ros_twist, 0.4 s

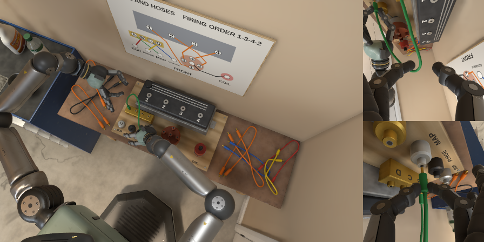R 505 211 103, 16 59 -79, -95 31 4, 5, tips 0 -11 144, 23 78 145, 0 12 145, -23 78 145. L 575 328 314, 33 -69 -64, 94 18 29, 26, tips 0 23 145, 23 -100 131, 0 -21 147, -23 -101 131. Base. Camera 359 -139 1309, 24 18 -96, 59 -81 0

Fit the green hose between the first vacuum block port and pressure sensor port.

right_twist: {linear: {x: -0.001, y: 0.000, z: -0.019}, angular: {x: 0.00, y: 0.01, z: 0.00}}
right_gripper: {position: 0.000}
right_thumb: {thumb_x: 0.000, thumb_y: 0.000, thumb_z: 0.000}
right_index: {index_x: 0.000, index_y: 0.000, index_z: 0.000}
right_middle: {middle_x: 0.000, middle_y: 0.000, middle_z: 0.000}
right_ring: {ring_x: 0.000, ring_y: 0.000, ring_z: 0.000}
left_twist: {linear: {x: 0.000, y: 0.000, z: 0.000}, angular: {x: 0.00, y: 0.00, z: 0.00}}
left_gripper: {position: 0.025}
left_thumb: {thumb_x: 0.000, thumb_y: 0.000, thumb_z: 0.000}
left_index: {index_x: 0.000, index_y: 0.000, index_z: 0.000}
left_middle: {middle_x: 0.000, middle_y: 0.000, middle_z: 0.000}
left_ring: {ring_x: 0.000, ring_y: 0.000, ring_z: 0.000}
cmd_vel: {linear: {x: 0.000, y: 0.000}, angular: {z: 0.000}}
